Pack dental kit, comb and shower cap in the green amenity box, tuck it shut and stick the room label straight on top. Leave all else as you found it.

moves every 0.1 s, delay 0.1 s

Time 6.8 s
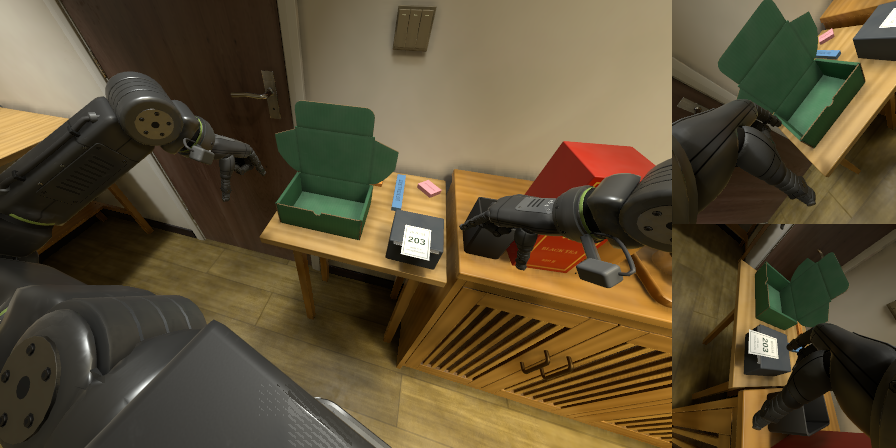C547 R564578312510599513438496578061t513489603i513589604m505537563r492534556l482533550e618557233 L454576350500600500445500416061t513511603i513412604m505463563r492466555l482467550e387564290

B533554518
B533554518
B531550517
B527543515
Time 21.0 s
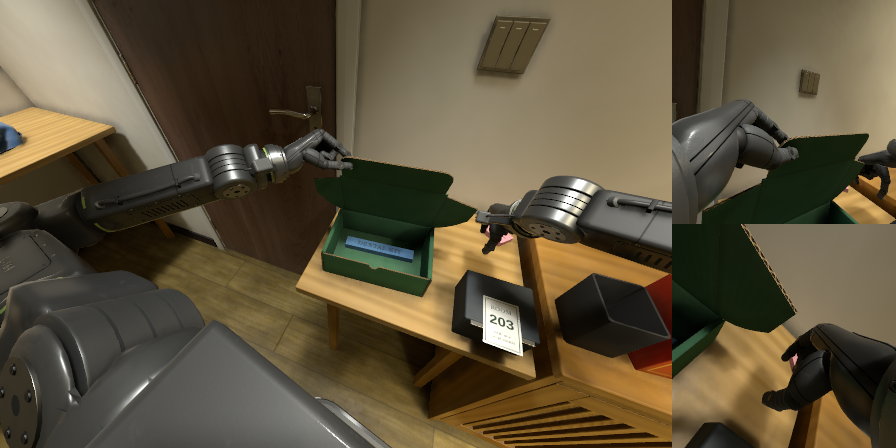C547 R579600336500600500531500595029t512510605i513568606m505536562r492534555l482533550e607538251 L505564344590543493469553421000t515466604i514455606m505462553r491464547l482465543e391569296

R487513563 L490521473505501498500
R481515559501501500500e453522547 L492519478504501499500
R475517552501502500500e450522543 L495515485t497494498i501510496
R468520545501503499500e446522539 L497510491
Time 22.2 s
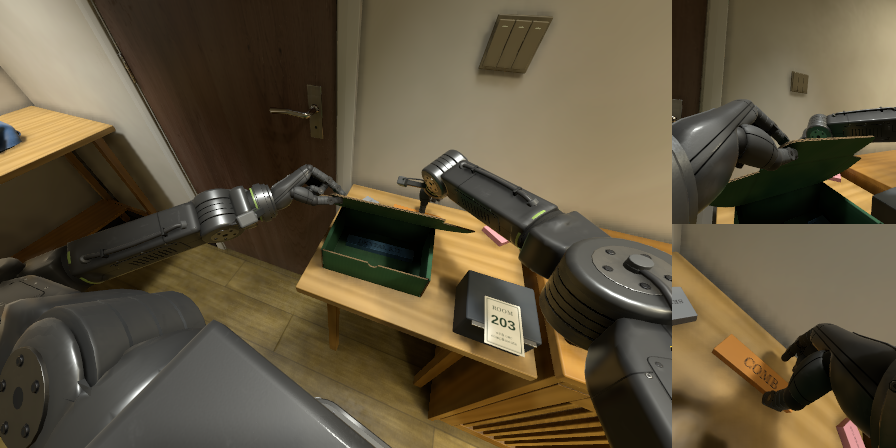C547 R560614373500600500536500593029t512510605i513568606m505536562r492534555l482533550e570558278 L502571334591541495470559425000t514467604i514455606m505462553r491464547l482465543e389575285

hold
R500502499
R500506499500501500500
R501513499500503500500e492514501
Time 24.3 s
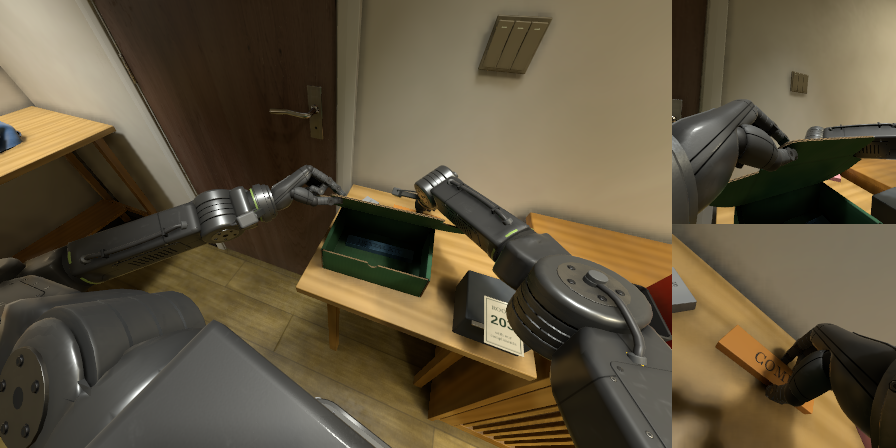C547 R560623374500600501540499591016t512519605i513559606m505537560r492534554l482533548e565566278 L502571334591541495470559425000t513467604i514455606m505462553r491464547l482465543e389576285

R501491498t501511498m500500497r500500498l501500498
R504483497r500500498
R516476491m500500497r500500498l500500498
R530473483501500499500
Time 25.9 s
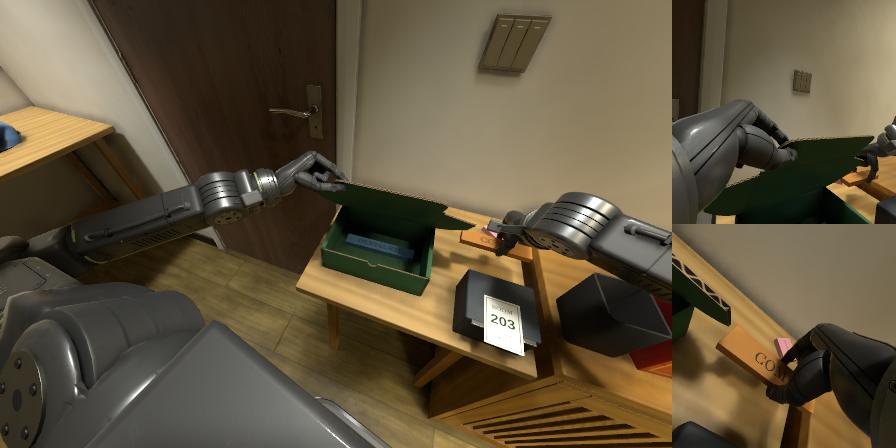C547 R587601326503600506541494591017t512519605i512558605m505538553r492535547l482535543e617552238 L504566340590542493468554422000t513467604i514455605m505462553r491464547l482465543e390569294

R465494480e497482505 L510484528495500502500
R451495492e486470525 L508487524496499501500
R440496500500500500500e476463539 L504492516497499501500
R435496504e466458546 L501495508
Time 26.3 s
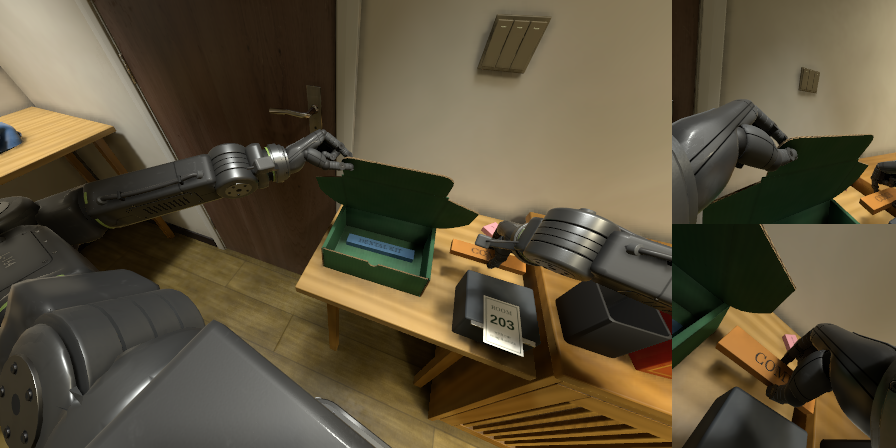C547 R573600322502600506541494591017t512519605i512558605m505538553r492535547l482535543e614545242 L507562349590543490467549419000t513467604i514455605m505462553r491464547l482465543e393562302

R433496506501500500500e457455548
R433496507e449454547
R434497507501499500500e444458543
R436500507e445472539
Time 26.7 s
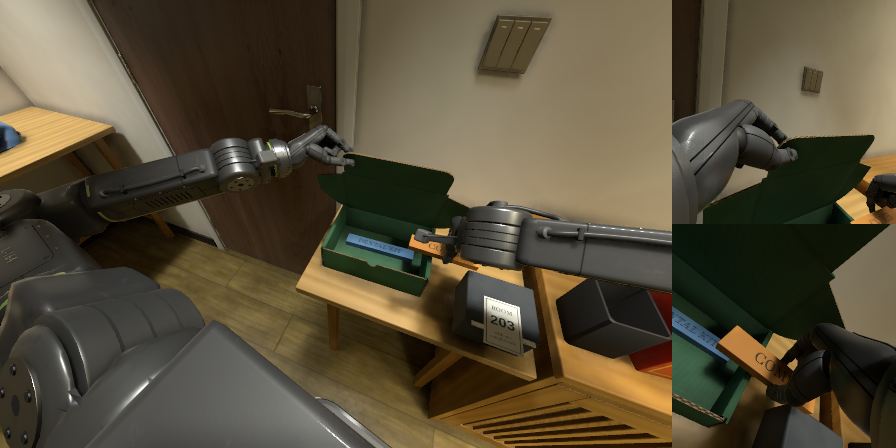C547 R551599324503600507540493591017t512519605i512558605m505538553r492535547l482535543e599530257 L507562349589544490467549419000t513467604i514455605m505462553r491464547l482465543e394561303

R442507509500498501500e451491535
R450514512499498501500
R461525516498497502500
R470533518497496502500e476534524
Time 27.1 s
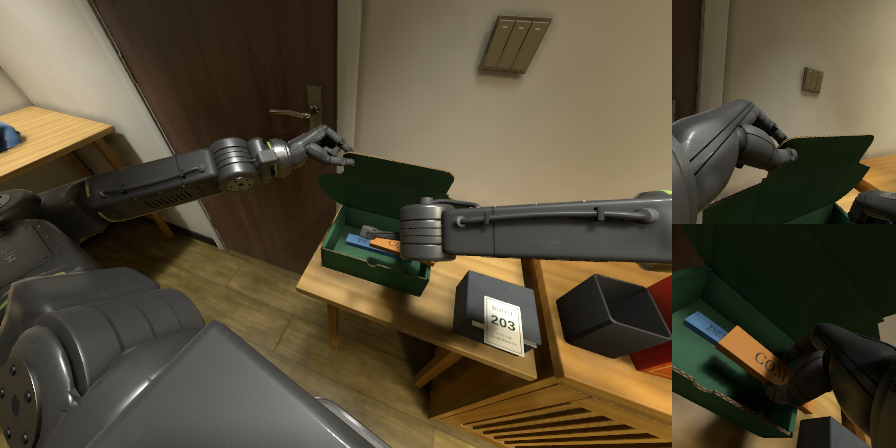C547 R534603328502600506539494592017t512519605i512558605m505538553r492535547l482535543e584530268 L507562349589544491468549419000t513467604i514455605m505462553r491464547l482465543e394561303

R479537516496496502500e488546518
R485537512497496501500e495553513
R490534505498497501500e501552507
R494530499499498500500e502545503
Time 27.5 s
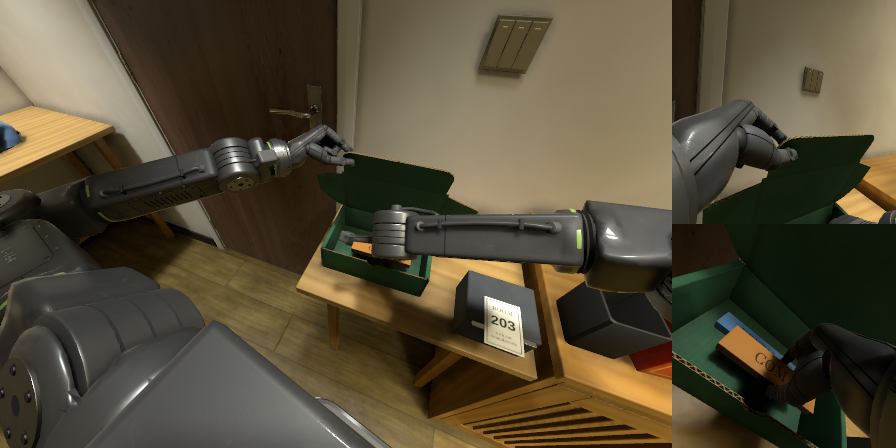C547 R527615333500600501535499594017t512519605i512558605m505538553r492535547l482535543e581545273 L507562349589544491468549419000t513467604i514455605m505462553r491464547l482465543e394561302

R496524496499499500500e501535501
R498518495e502526499
R499511496
hold
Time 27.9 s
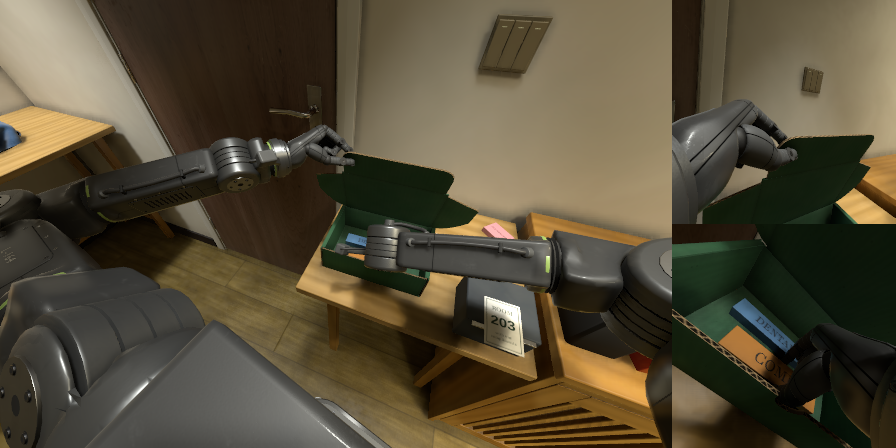C547 R526622332501600500534500594017t512519605i512558605m505538553r492535547l482535543e581554274 L507562349589544491468549419000t513467604i514455605m505462553r491464547l482465543e394561302

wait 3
Rt500506499i501495499
Rt501500500i500499500
Rt500499500i500501500
Rt500498500i500501500
Rt500498500i500502500
Rt500497500i500503500
Rt500497500i500504500
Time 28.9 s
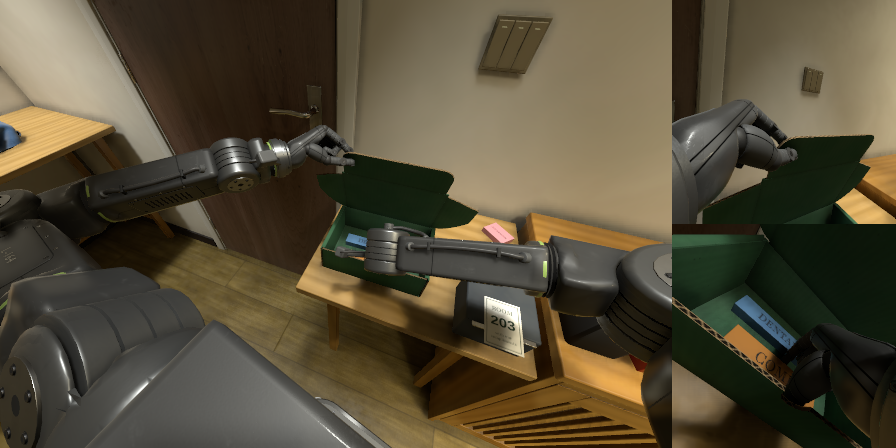C547 R526622332500600500534500594021t512516605i512561605m505538553r492535547l482535543e581555274 L507562349589544491468549419000t513467604i514455605m505462553r491464547l482465543e394561302

Rt500498500m500499504r500500503l501498502
Rm500500505r500499503l500499502
Rt501500500m500500505r500499506l500499505
R501494499m500500504l500499504e499494501
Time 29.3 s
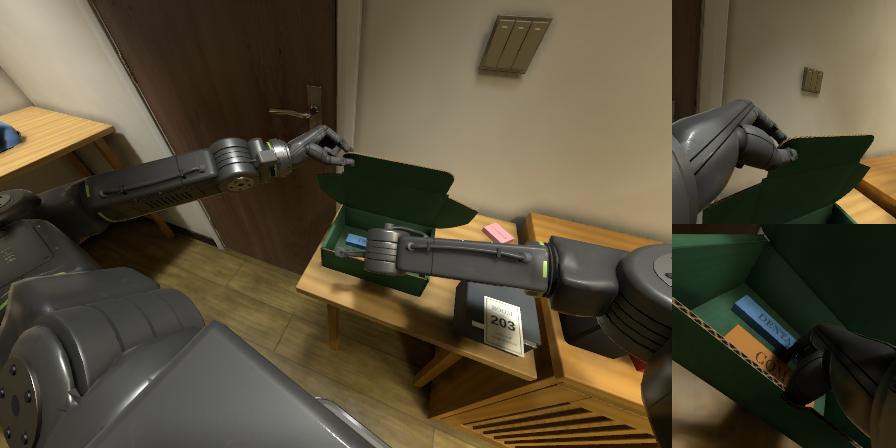C547 R526622332500600500534500594024t512514605i512564605m505538557r492535550l482534545e581555274 L507562349589544491468549419000t513467604i514455605m505462553r491464547l482465543e394561302

R501484499m500499503e500481500
R506470501501502499500m500499503r500500502e499469500
R515457503502506498500l500500501e499452497
R526453501502509498500m500500502l500500501e502441491
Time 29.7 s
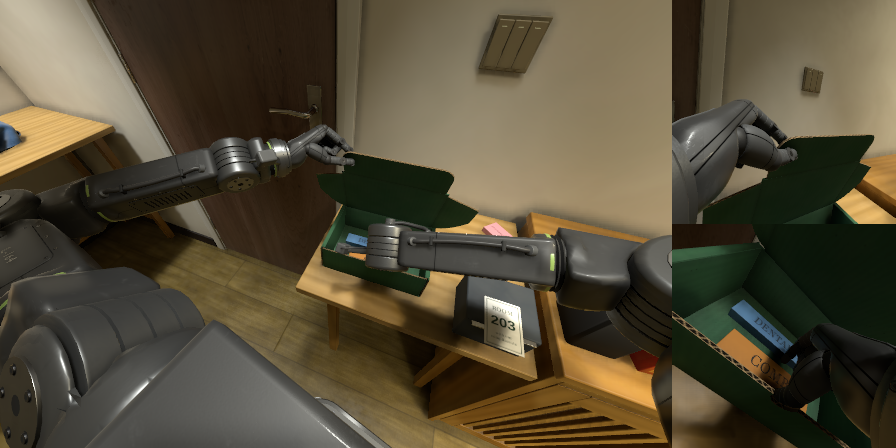C547 R527617332501600501535499594024t513514605i512565605m505537561r492534554l482533548e581546273 L507562349589544490468549419000t513467604i514455605m505462553r491464547l482465543e394561302

R537457494502511499500r500500501l500500501e511447484
R546467486502512500500t500495500i501505500m500500501e524462477
R554476477503513501500t500490500i501510500e532470471
R559483472503514502500e535472466
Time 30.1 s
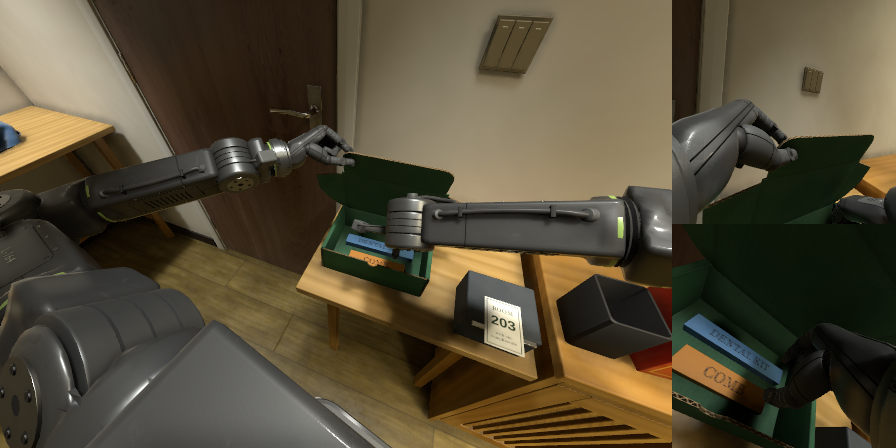C547 R539603331502600504546496589028t513512605i513567606m505537562r492534555l482533549e588531267 L507562349589544490468549419000t513467604i514455605m505462553r491464547l482465543e394561302

R561487470502514503500e537477462
R560489474502514503500e536486462
R559492481501513503500t500499500e533495464
R557496494500513503500e526501472
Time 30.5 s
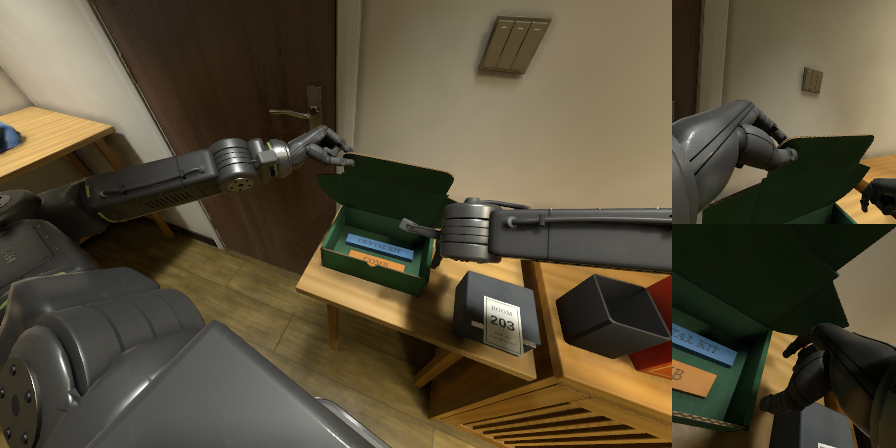C547 R558599322500600507559495580039t513504605i513574605m505537562r492534555l482533549e600525254 L507562349589544490468549419000t513467604i514455605m505462553r491464547l482465543e394561303

R555501508499513503500e518505482
R552504522499514502500
R551508534498514502500
R550509541498514501500
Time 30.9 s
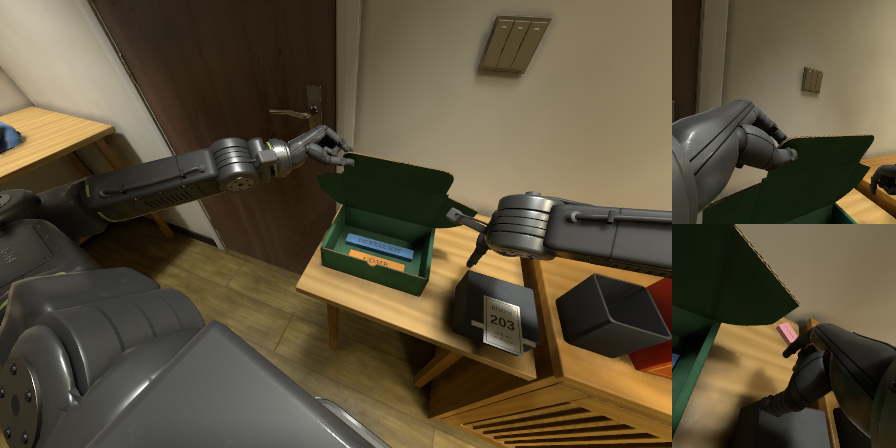C547 R576599326497600506571498570039t513504605i513574605m505537562r492534555l482533549e604528251 L507562349589544491468549419000t513467604i514455605m505462553r491464547l482465543e394561303

R550510544498513502500
R548511544498513501500
R547513543498514501500
R543518541498514499500
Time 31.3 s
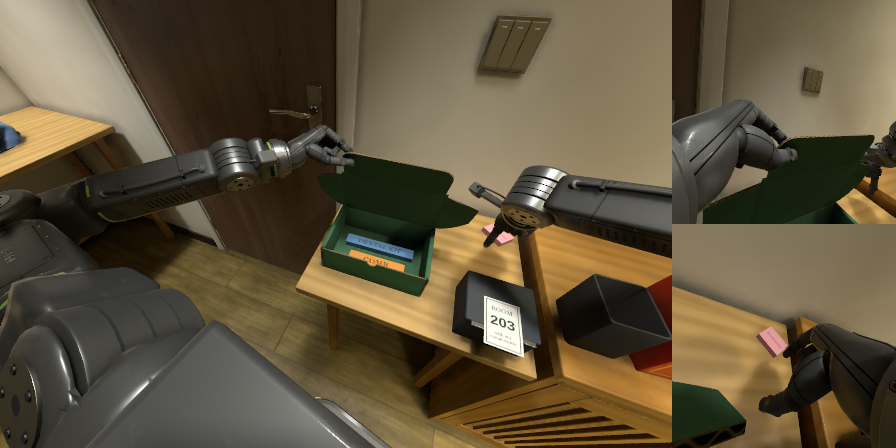C547 R593603340495600503581502559039t513504605i513574605m505537562r492534555l482533549e600536258 L507562349589544491468549419000t513467604i514455605m505462553r491464547l482465543e393561302

R539523539499515498500
R533527533499514496500
R526526527499513496500
R517520518499510496500
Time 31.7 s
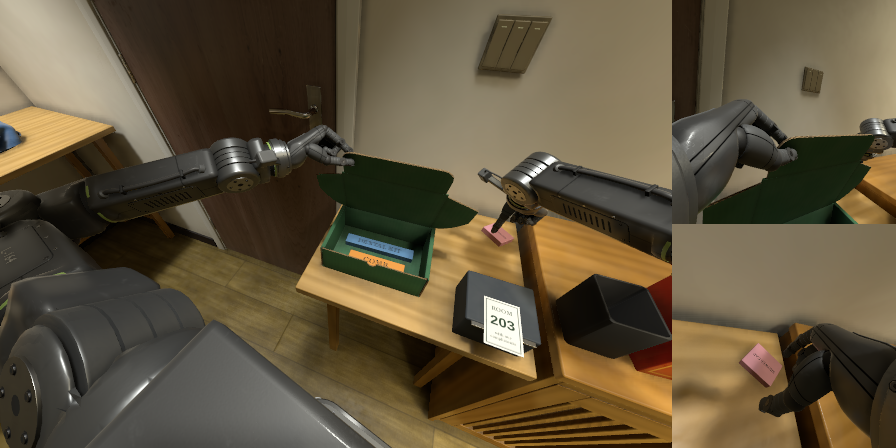C547 R606610353497600501589502545039t513504605i513575605m505537562r492534555l482533549e589549269 L507562349589544491468549419000t513467604i514455605m505462553r491464547l482465543e393561302

R509512509
hold
hold
hold
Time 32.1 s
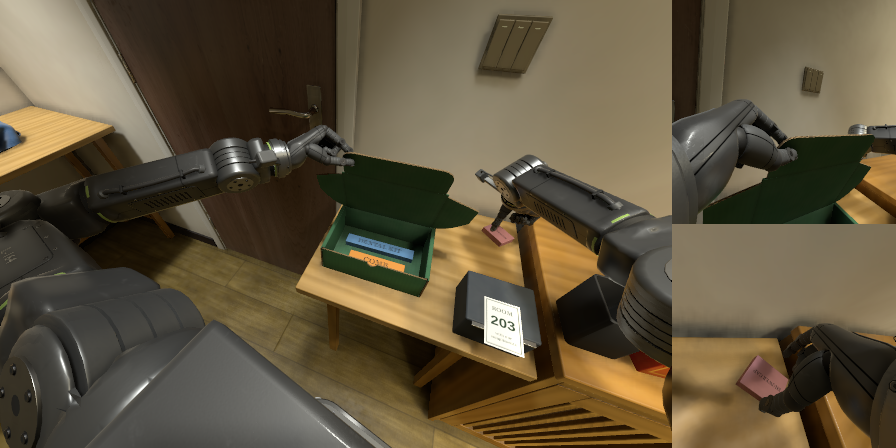C547 R609614356499600500592501538039t513504605i513575605m505537562r492534555l482533549e583554272 L507562349589544491468549419000t513467604i514455605m505462553r491464547l482465543e394561302

hold
hold
hold
R499502498
R499506498
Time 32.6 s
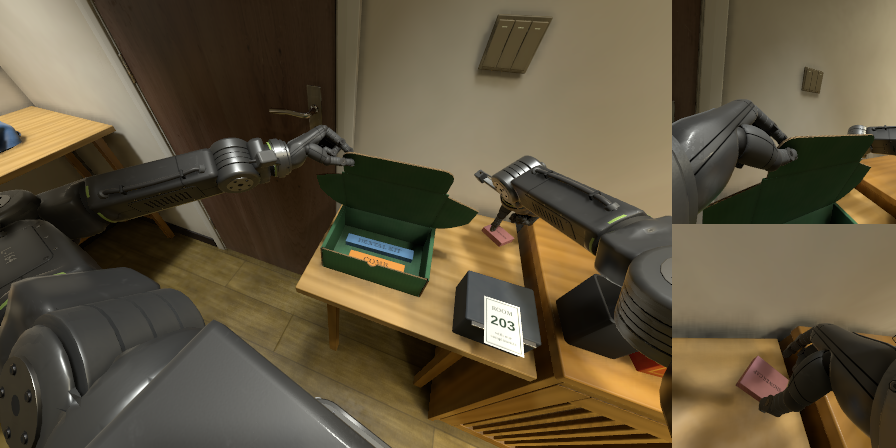C547 R609615357500600500592500538039t513504605i513575605m505537562r492534555l482533549e583554272 L507562349589544491468549419000t513467604i514455605m505462553r491464547l482465543e394561302

R499513498
R500518497
R500520497
R500517497
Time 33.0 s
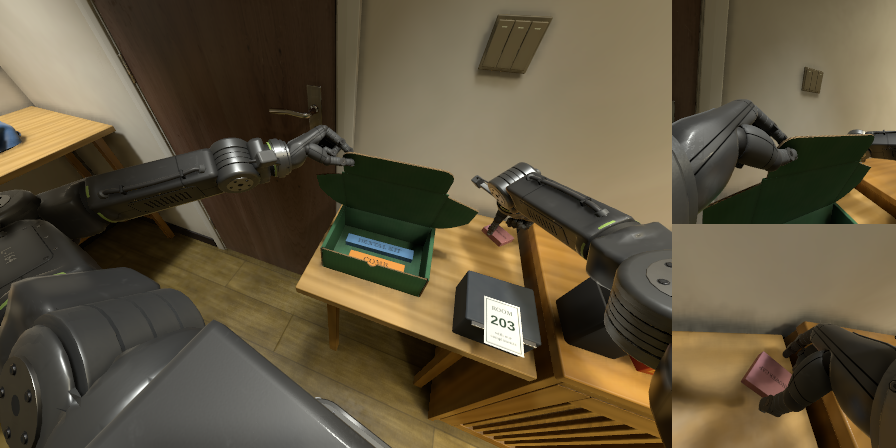C547 R609620356500600500592500538039t513504605i513575605m505537562r492534555l482533549e582557273 L507562349589544491468549419000t513467604i514455605m505462553r491464547l482465543e394561302

R499512498
hold
R500501498
Rt500501500i500498500
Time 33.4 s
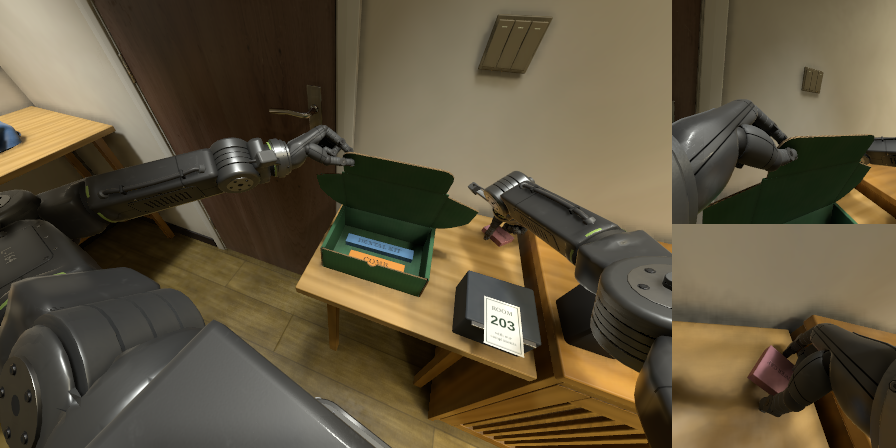C547 R609623356500600500592500538039t513504605i513575605m505537562r492534555l482533549e581560273 L507562349589544491468549419000t513467604i514455605m505462553r491464547l482465543e394561302

Rt500503500i500495500
hold
Rt500503500i500495500
Rt500503500i500495500
Rt500503500i500495500
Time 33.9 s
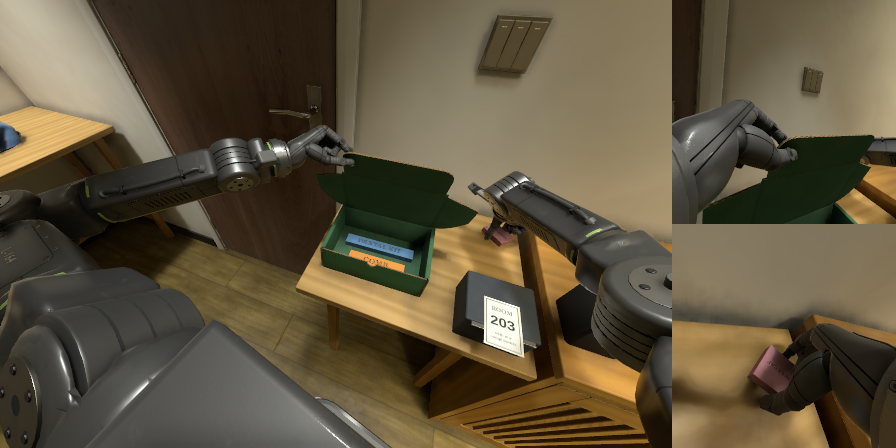C547 R609623356500600500592500538033t513507605i513569605m505537562r492534555l482533549e581559273 L507562349589544491468549419000t513467604i514455605m505462553r491464547l482465543e394561302

Rt500503500i499495500
Rt500503500i499495500
Rt500499500i500499500
Rt500506499i501494499m500500499
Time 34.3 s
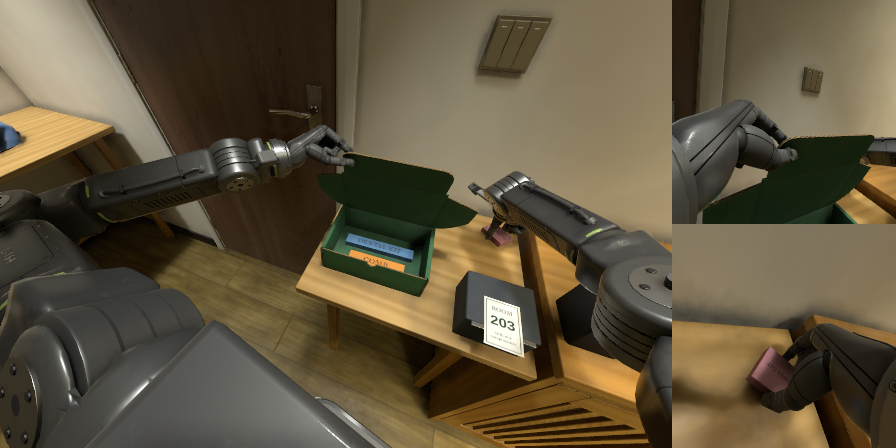C547 R609623356500600500592500538029t512509605i512564606m505537562r492534555l482533549e581559273 L507562349589544491468549419000t513467604i514455605m505462553r491464547l482465543e394561302

Rt501513499i502488498m500500497r500500497l501500498
Rt501518498i502484497
R500498498m500500497
R500491498t501518497i502482496m500500497r500500498l501500498
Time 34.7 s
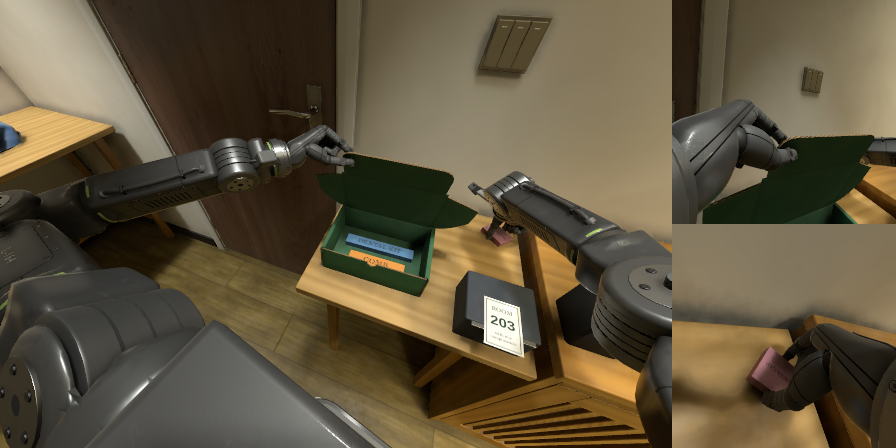C547 R609623356500600500592500538026t513511605i513563605m505537559r492534553l482533548e581559273 L507562349589544491468549419000t513467604i514455605m505462553r491464547l482465543e394561302

R498482496r500500498
R493471486501497501500m500500497r500500498l500500498
R485464474502494502500r499500498l500500498 Lt498493497
R477460463503491503500e548451464
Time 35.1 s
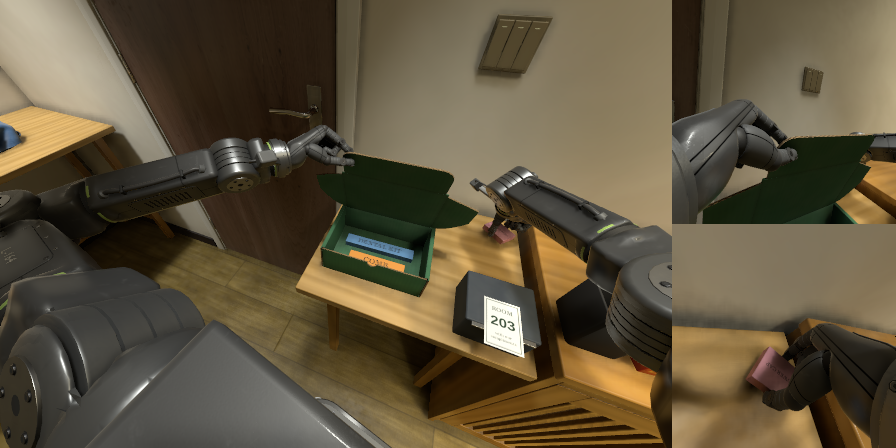C547 R607617354500600501592500540026t512511604i514563605m505537556r492534551l483533546e589552269 L507562349589544490468549419000t513467604i514455605m505462553r491464547l482465543e394561302

R469462457504489503500m500500498r500500498l500501498e542453462
R462467454504489502500
R457474454503489501500
R454479453503489500500m500501499r500501499l500501499
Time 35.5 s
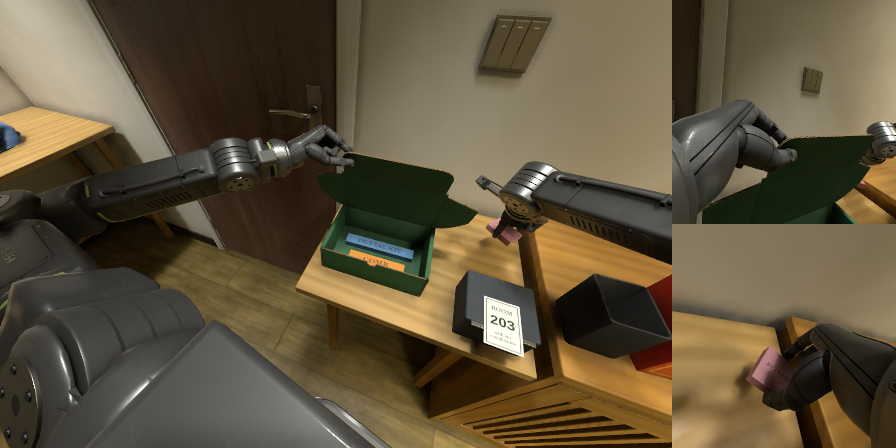C547 R597605342498600506587499550026t512511604i514563605m505537554r492534549l482534544e602537257 L507562349589544490468549419000t513467604i514456605m505462553r491464547l482465543e393561302

R452481455503488499500e510471478
R450483456503488499500e502468484
R449485459502488498500e496469490
R448489468502487498500r499501499e487471500
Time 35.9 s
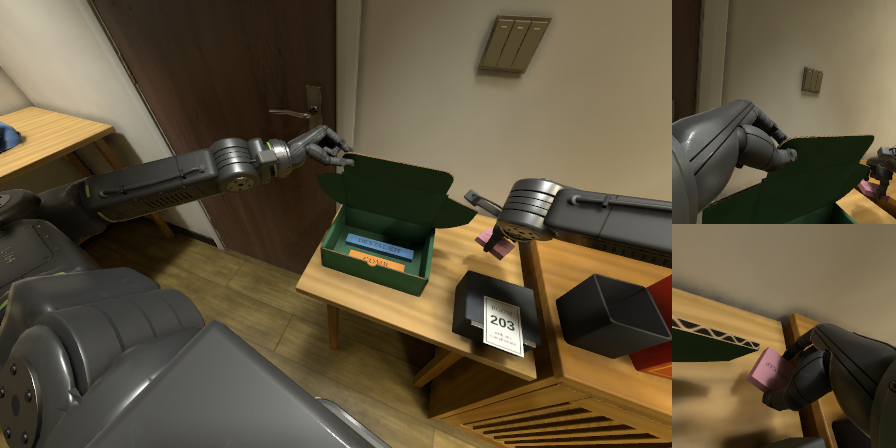C547 R581599328499599510579495561026t512511604i514563605m505538553r492535548l482535543e604528250 L507562349589544490468549419000t513467604i514456605m505462553r491464547l482465543e393561303

R446493479501486497500e478474510
R443498493500484496500e470481521
R440503505499483495500e466492529
R438506515499481494500e461500534
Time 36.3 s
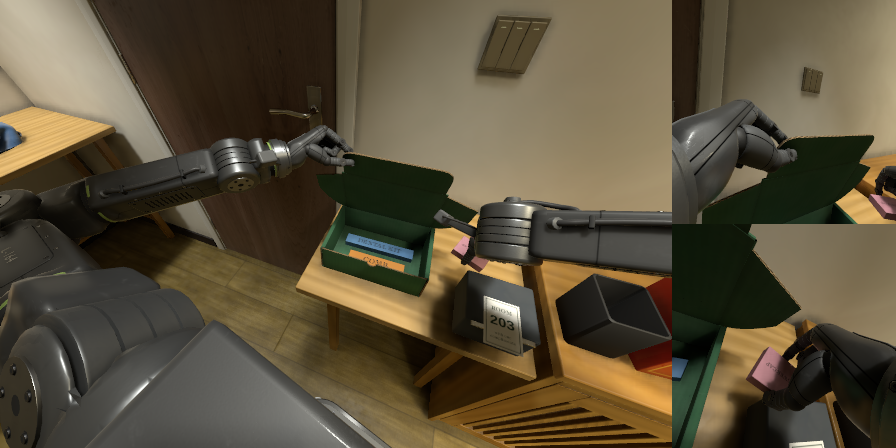C547 R563597322501599512568491573026t512511604i514563605m505538553r491536547l482535543e595521256 L507562349589544491468549419000t513467604i514456605m505462553r491464547l482465543e394561303

R438509520499481494500e459506535
R442513522500482494500e459511534
R447518522500483495500e467522531
R458526521501485497500e480538527
